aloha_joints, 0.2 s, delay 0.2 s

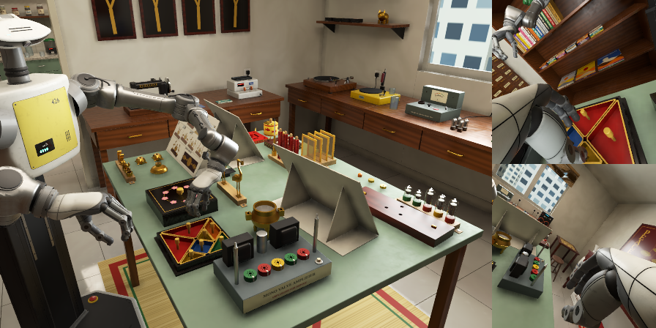R joints 24 97 -41 130 24 -20 67, 574 -347 311, 38 18 -91, 82 38 42, 27, tips 15 29 134, 25 72 136, 6 72 135, -11 73 131. L joints 59 48 -64 94 116 -62 -65, 575 87 119, -6 -14 -99, 33 93 -16, 42, tips 14 -21 134, 25 -80 136, 6 -80 136, -11 -81 131. Torso joints 800. Base. Camera 1044 -920 784, -25 88 -41, 96 27 -2
[1.038, 0.829, -1.110, 1.646, 2.017, -1.086, -1.141, 0.41, 0.014, -0.021, 0.134, 0.025, -0.080, 0.136, 0.006, -0.080, 0.136, -0.011, -0.081, 0.131, 0.414, 1.688, -0.724, 2.276, 0.427, -0.346, 1.166, 0.26, 0.015, 0.029, 0.134, 0.025, 0.072, 0.136, 0.006, 0.072, 0.135, -0.011, 0.073, 0.131, 0.800, 0.000, 0.000, 0.000]

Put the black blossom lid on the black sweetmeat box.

[0.896, 1.132, -1.111, 1.951, 1.959, -0.854, -0.972, 0.41, 0.014, -0.021, 0.134, 0.025, -0.080, 0.136, 0.006, -0.080, 0.135, -0.011, -0.080, 0.131, 0.415, 1.688, -0.726, 2.275, 0.428, -0.345, 1.165, 0.26, 0.015, 0.029, 0.134, 0.025, 0.072, 0.136, 0.006, 0.072, 0.135, -0.011, 0.073, 0.131, 0.800, 0.000, 0.000, 0.000]
